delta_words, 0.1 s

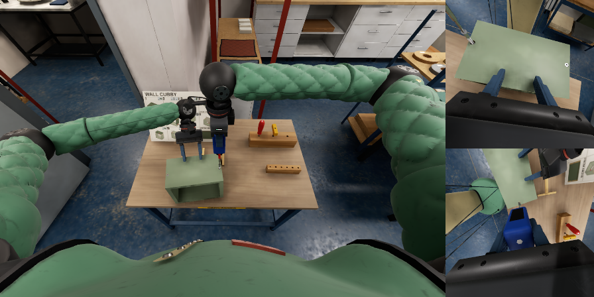R -12 448 359, 0 100 0, -4 0 100, 42. L -134 645 404, 9 76 -65, -99 0 -14, 60. Base. Head 0 54. Camera 860, 0 82 58, 100 0 0

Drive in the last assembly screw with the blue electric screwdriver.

R down 3 tipaway 0 close 40 L down 11 near 3 tipaway 1 B500500500
